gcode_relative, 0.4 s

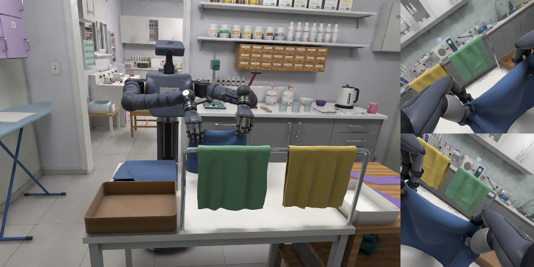R 664 104 238, 20 12 -97, 98 1 20, 2, tips 19 43 122, 22 62 126, 4 58 126, -13 53 122, -27 55 109. L 675 282 268, 18 -15 -97, -97 13 -20, 1, tips 17 -35 124, 22 -51 126, 4 -52 124, -12 -47 122, -28 -49 110. Base. Camera 1727 -94 614, -93 18 -31, 17 98 4

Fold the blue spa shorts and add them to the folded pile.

T1 G91 G1 X4.5 Y-9.2 Z34.4 A-0.2 B-2.2 C0.0 S0.0
T2 G91 G1 X1.2 Y-8.2 Z34.8 A0.2 B-2.1 C-0.3 S0.3
